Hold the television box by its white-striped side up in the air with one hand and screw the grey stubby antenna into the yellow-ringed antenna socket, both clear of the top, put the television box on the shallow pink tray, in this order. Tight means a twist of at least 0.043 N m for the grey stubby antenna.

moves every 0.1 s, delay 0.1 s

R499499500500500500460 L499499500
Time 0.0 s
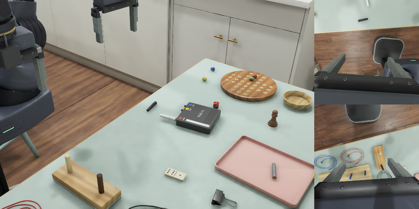C534 R431595394500600500572500569110e353529402 L471602489500600500427500431110e403525525

R500499501500500499460 L501501499
R501498502501500499460 L506504496500499500500
R504497503502500498500 L515509491500497500500
R508495504503500497460 L524515486500496500500
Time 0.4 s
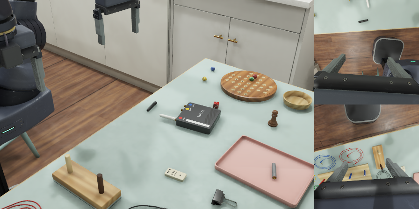C534 R432595395501600501572498569085e353529402 L474604487500600500429500430110e407525523

R512493506504499495463 L532520482500495500500
R515491509505499493500 L537523479500493499500
R517489510506499492500 L540524477500493499500
R518488511506499492500 L540524477500493499500
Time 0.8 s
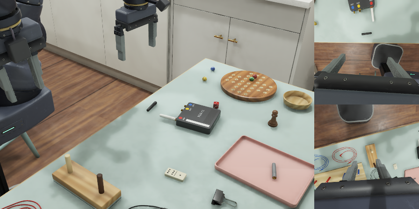C534 R437592398509599507571489569048e354530402 L487612480500600500434500425110e421526517

R519489511506499492500 L540524477500493499500
R520489511506500492500 L541524476500493499500
R519489510506500492500 L541524476499493499500
R519488510507499492500 L540524476499494500500
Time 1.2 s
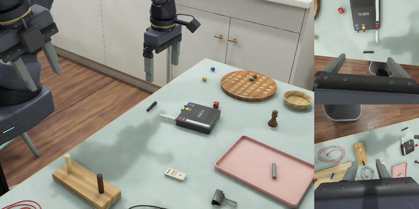C534 R447587403521596517568473568048e356531400 L507625469499600500443500418110e444534504

R518488510507499491500 L540524477500494500500
R517489510506499492500 L540524477500493499500
R515490509505499493500 L538522478500493499500
R513491507504500494500 L535520480500494499500
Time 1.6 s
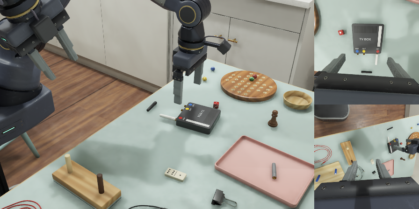C534 R454583406530592525564461566048e358532399 L522634461499600500450500413110e457543496

R509493505503500496500 L527516484500495499500
R504495503502500497500 L517510490
R501497502 L508504495
L502500498
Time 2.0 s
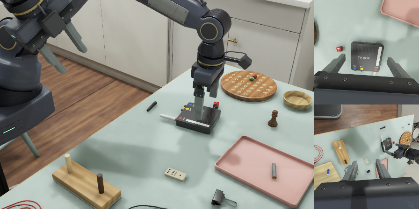C534 R458581408535589529562455565048e359533399 L533640455499600501455500411110e466555488

hold
R498500500
L499499500
hold
R498499500
R497499500 L498498500500499500500
L498497500
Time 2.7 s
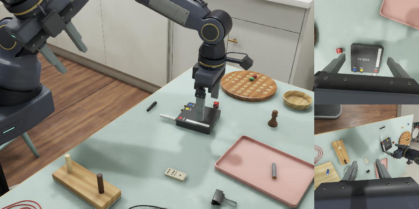C534 R458581408535589529562455565048e359533399 L533640455499600501455500411110e467556487

hold
R498499500
hold
L499500501
L499503501
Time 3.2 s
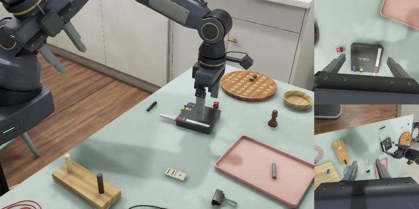C534 R458581408535589529562455565048e359533399 L533640455499600501456500410110e467555487

L498508500
L498515500
L498520500500501499500
L499520501
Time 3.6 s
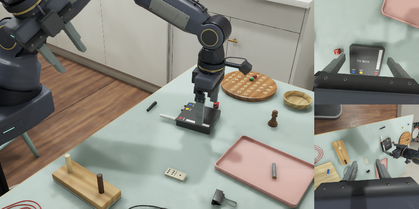C534 R458581408535589529562455565048e359533399 L533645455499600501456500410110e467557487

L499516500
L499512500
L498509500
L499504500
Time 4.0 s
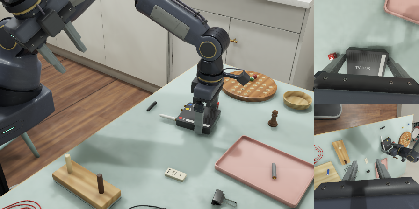C534 R458581408535589529562455565048e359533399 L533652455500600500455500411110e469560486

L499500500
hold
hold
L499499500499500500460
L499499500499500500460
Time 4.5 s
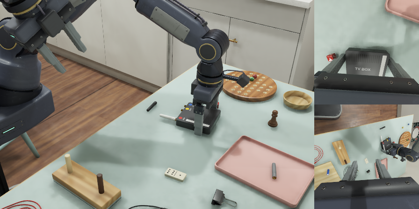C534 R458581408535589529562455565048e359533399 L533653455500600500455500411110e469560486

L499499500500500500460
hold
L498499500501500500460
L498499500500500500490
L498497500500500500490
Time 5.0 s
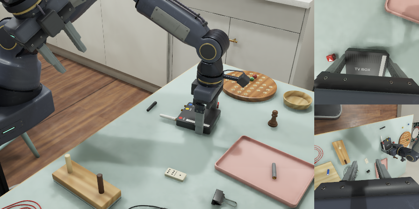C534 R458581408535589529562455565048e359533399 L533653455500600500455500411099e470560486

R501501500501500499500 L498493500500500500490
R503504500502500497500 L498485500
R507509500504499496500 L497474497499500500500
R511512500505499494500 L492465491497502501500
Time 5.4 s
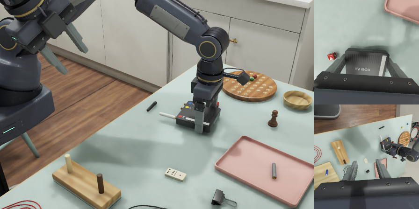C534 R459582408536588530561453564048e359533398 L533650455500600500455500411099e469559487

R516517500506499492500 L483465479493505504500
R519519501507499490500 L474469468489507506500
R520520500508499490500 L470474463487509507500
R520520500508499490500 L468475461486509507500
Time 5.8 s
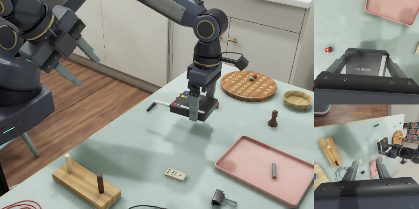C534 R466588409545581538555442560048e361536394 L527637447495599491450489414099e465553489

R520520500508499489500 L468476461486509507500
R520521501508499489500 L467475460486509507500
R519520500508499490500 L468475461486509507500
R518518500508499490500 L469476462487509507500
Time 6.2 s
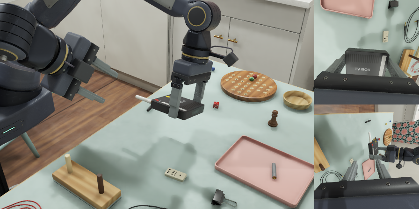C534 R476599409556567549543426552048e366545384 L512626428481594470441465427099e462550490

R516516500507500491500 L471477465487509506500
R513513500506500493500 L475480470489507505500
R508508500504500495500 L482486480492505504500
R505505500502500497500 L488490487495503503500
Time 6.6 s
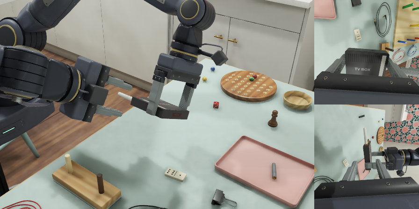C534 R483605409563555555533417545048e370554378 L502618414470585458437449442099e462549490

R501502500501500498500 L494495495
hold
R498499500
hold
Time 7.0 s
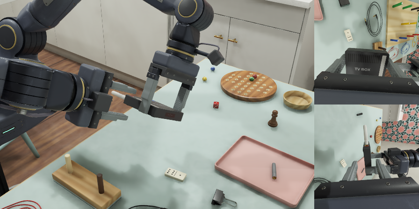C534 R484606409564553556531416544048e370555377 L500616412468584456437446444099e462550490

R499499501
R501501503
R505504506500499501500
R510507510
R513510513
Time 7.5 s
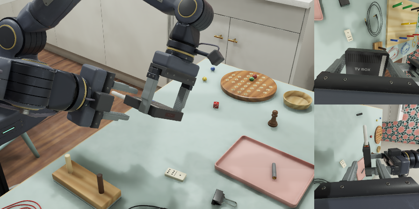C534 R486608410563554556532416544048e373556378 L500616412468584456437446444099e462550490

R514512514
R513511513
R509508510
R506505507
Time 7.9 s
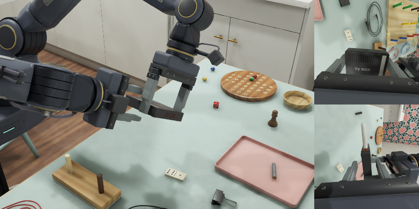C534 R491612415563554557532416544048e379559380 L500616412468584456437446444099e462550490

R502502502
hold
hold
hold
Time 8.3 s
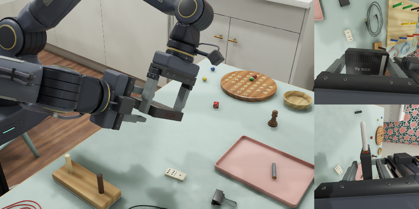C534 R493614417563554556532416544048e381561381 L500616412468584456437446444099e462550490

R498499500500500500460
R498499500500500500460
R498499500500500500460
R499499500500500500460
R499499500500500500472
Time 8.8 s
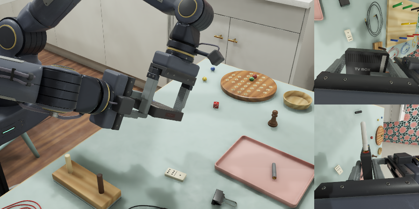C534 R493614417563554556532416544020e381561381 L500617412468584456437446444099e462550490

R498500500
hold
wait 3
L499499501500500500511
hold
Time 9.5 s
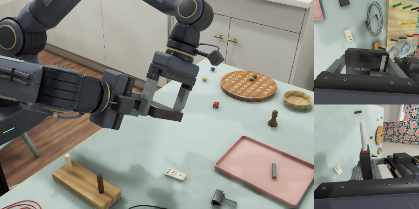C534 R493614417563554556532416544020e381561381 L500617412468584456437446444099e462550490

hold
hold
L498498501
L500494503
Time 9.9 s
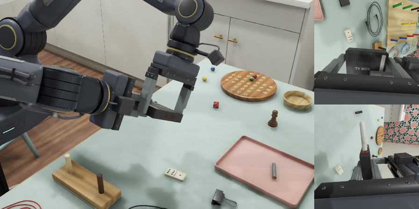C534 R493614417562554556532416544020e381561381 L500616412468584456437446444110e462550490

L503487506
L510477512500500499500
R498498499501500499500 L518473514499500497500
R497497496503500500500 L532489507498501491500
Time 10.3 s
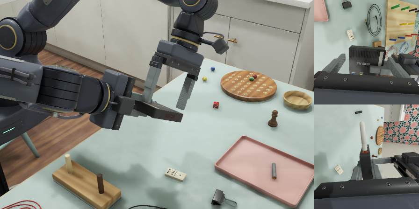C534 R493614417563554556532416544020e381561381 L503610415469584456436447444110e462549491

R495495491506500501500 L543508498497501485500
R492493484510501503500 L549521491496501482500
R488490480513501504500 L549525490496501481500
R486489478514501504500 L548526489496501481500
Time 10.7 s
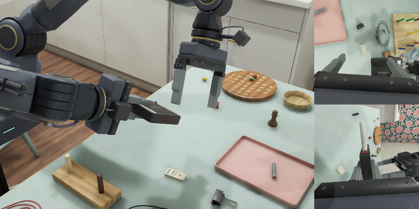C534 R490612411561548563536413532020e378563376 L524615414488587452424461448110e467556487

R487489477515501504500 L548525489495501481500
R488489476516502504500 L548525489495501481500
R487489476515502505500 L548525489495501481500
R487489476515501505500 L547524489496501481500
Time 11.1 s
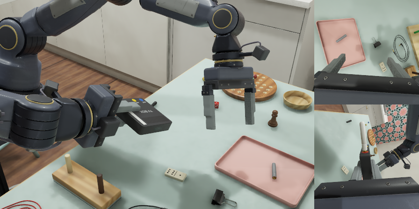C534 R486607401560538570543410512020e374567370 L545626409510584446415479452110e473567483

R487489477515501504500 L547524489496501481500
R487489476515501504500 L545522489496501482500
R488489477514501504500 L539519491496501484500
R491492484511501503500 L527513494497500488500
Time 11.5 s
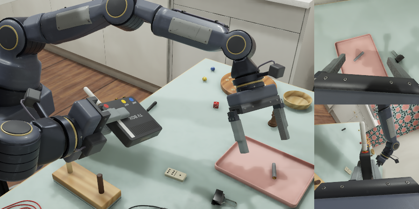C534 R481603391559526576549413492020e371572365 L564636405528576442411498455110e478583476

R494495491507501502500 L516508496498500492500
R496496496
R497498498501500500500 L500500499
hold
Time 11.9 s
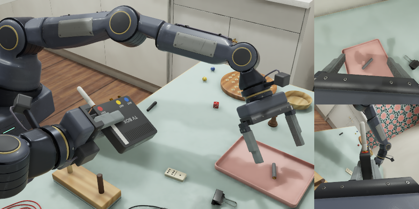C534 R480602388559523578551415486020e371573364 L569638404533573440411503455110e479589474

hold
L498499501
hold
R499498501 L497499501
hold
L497498501
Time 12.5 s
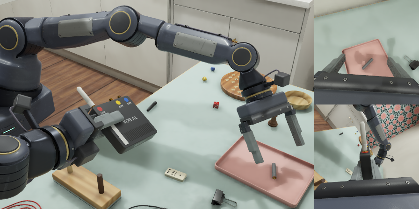C534 R480602388559523578551415486020e371573364 L569638404533573440411503455110e479589474

R498499501
L498498501
L498499501500500500460
L498501501500500500460
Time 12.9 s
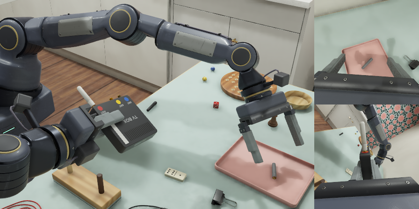C534 R480602388559523578551415486020e371573364 L568638404533573440411503454110e479588475

L498505500500500499460
L498509500
L498512500500499500460
L498514500500499500460
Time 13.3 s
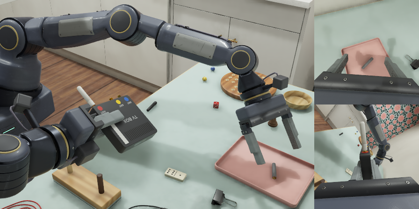C534 R480602388559523578551415486020e371573364 L569640404534573440411504455089e479589475

L498515499500499500464
L498513500
L498511500
L498509501
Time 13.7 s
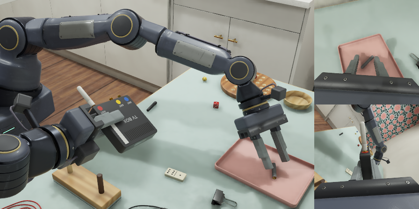C534 R480602388559523578551415486020e371573364 L569647404534573441412504453038e479592475

L498508501
L498505501
hold
hold
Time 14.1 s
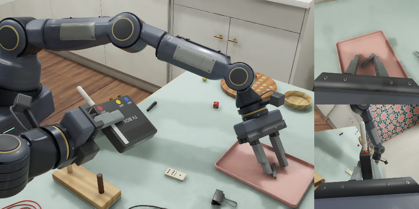C534 R480602388559523578551415486020e371573364 L569650404534573441412504453038e480593475

R499499500 L498500500500500500462
hold
hold
hold
hold
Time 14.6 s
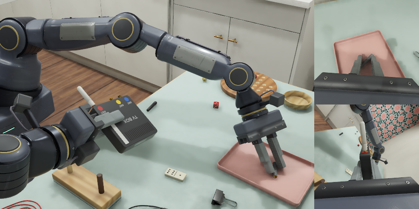C534 R480602388559523578551415486020e371573364 L569650404534573440412503453009e480594475

hold
hold
hold
R499500500501500499500 L498493500
R501501500502500500500 L497485500
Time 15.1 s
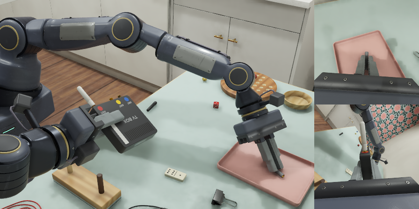C534 R480602388559522578551415486020e371573364 L569650404534573441412503453008e480593475

R502502500503500500500 L492470500501499501500
R503502500503500501500 L482461501502497504500
R504504499505501501500 L467459501503494509500
R506506499506501501500 L454467500505492514500e484452506
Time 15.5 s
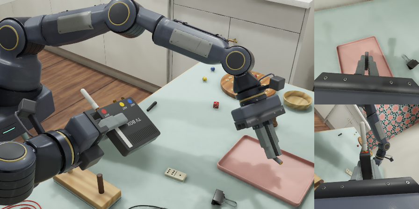C534 R482604388559520579552416482020e373577364 L562636404532576444414499449008e477578478

R509508499507501501500 L447470500506491516500
R510508499507500502500 L446471501506490517500
R510508499508500502500 L446472501506490517500
R509508499508501502500 L446472500507490517500
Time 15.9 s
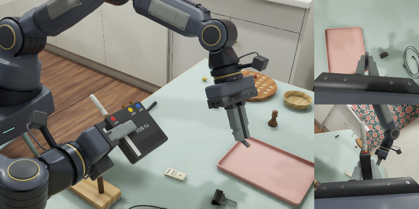C534 R486608387559513580554420473020e379584365 L541625404521586454424485437008e467559479

R510509499508501502500 L444471500507490517500
R510508499507501502500 L445470500507490517500
R510508499507500502500 L445470500506490517500
R508507499507500501500 L444470499506490517500
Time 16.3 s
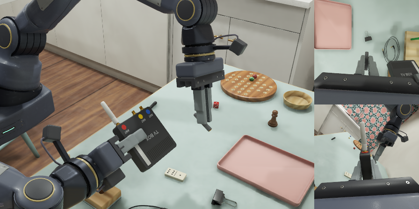C534 R491612387559506581557426465020e385594369 L518612404505593464439475425008e458547479

R506505500505501501500 L445471499506490517500
R504504500504501501500 L444470499506490517500
R502502500503500500500 L446470499506491516500
R501501500502500500500 L449473498506491516500
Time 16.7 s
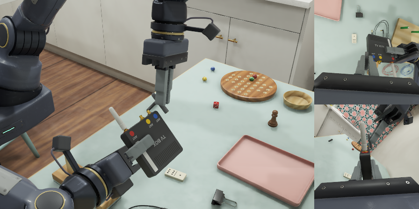C534 R494614386559502581558429460020e389600372 L496600404488595472458469415008e450540479

L462485495505493513500
L477499491503495509500
L492509490502497505500
L501510492
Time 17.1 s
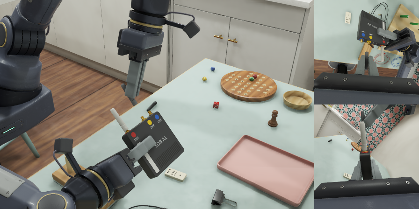C534 R494614386559502580558429459020e389600372 L486599401477594475470469410008e449541477

L502506496
hold
hold
hold
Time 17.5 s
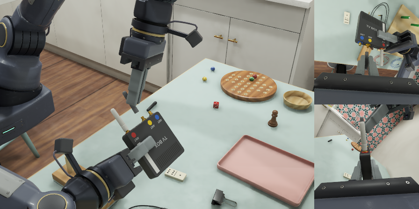C534 R494614386559502581558429459020e389600372 L487600400477594475470469410008e450542475

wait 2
L499500500
L499500499
hold
L499499500
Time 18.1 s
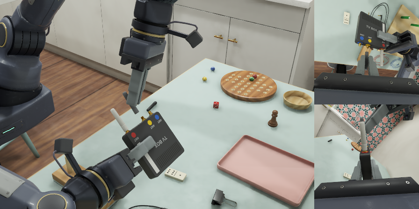C534 R494614386559502580558429459020e389600372 L487601399477594475470469410008e450542475

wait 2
L500499500499500499500
L502499499498500498500
L503500499498499497500
L502501498
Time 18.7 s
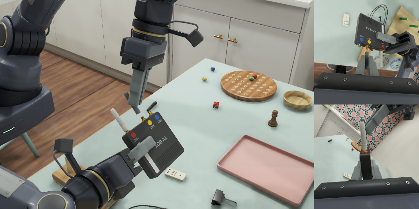C534 R494614386559502581558429459020e389600372 L488601399479594474469468410008e450542476

L501501498
L501502499
L501502499
L500501499
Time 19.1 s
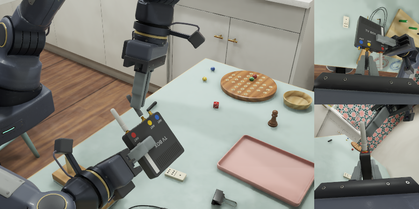C534 R494614386559502580558429459020e389600372 L489602398480594473470468410008e450542475

L500501499
L500501500
L500501499
L501501499
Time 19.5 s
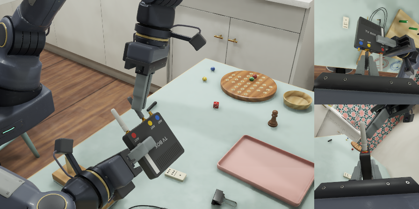C534 R494615386560502580558430459020e389600372 L489602398480594473470468410008e451542475

R498499501 L498499501
hold
hold
L499499500
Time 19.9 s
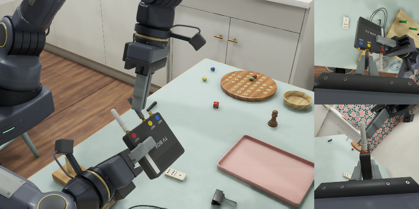C534 R494615386559502581558429459020e389601372 L489602398480594473470468410008e451542475

hold
hold
L499498500504506497500
L499498500508511493500
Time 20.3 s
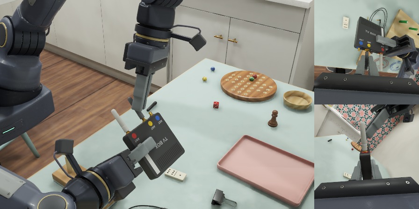C534 R495615386559502580558429459020e389601372 L489602398480594474469469410008e451542475

L498499499510514491500
L498499500510514491500
L498499500510513492500
R498498501500500500500 L498498500509513493500
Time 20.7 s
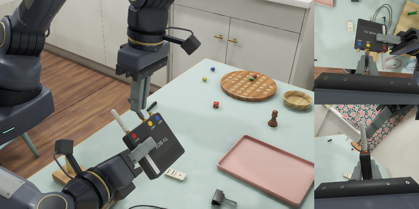C534 R495615386559502580558429459020e389601372 L489602398489599492449487415008e449544467

L498498500506508495500
L498498501502503498500
R498499502
hold
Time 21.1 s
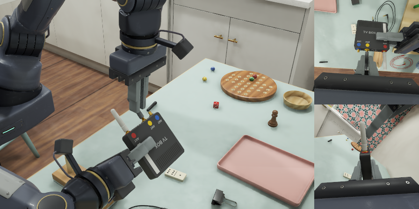C534 R494614386559502580558429459020e389600372 L489602398494600500440496420008e448545463

hold
hold
L498498501500500500516
hold
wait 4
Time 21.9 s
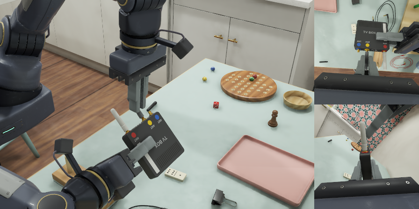C534 R494614386559502581558430459020e389600372 L489602398494600500441497420008e448545463

hold
hold
R497498500501500501500 L498499499499500499500
R494497497502500503500 L496497496497500496500
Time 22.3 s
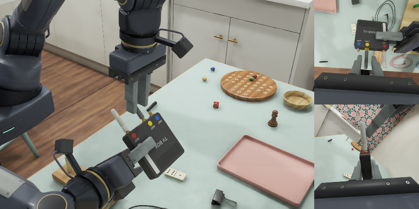C534 R494615386559502580558430459020e389600372 L489602398494600500440496420024e448545463

R491496494504501505500 L493493493495500493500
R488495491506501508500 L490490490492499490500
R486495489508501510500 L489489487491499488500
R485494488508500510500 L489488487491500487500
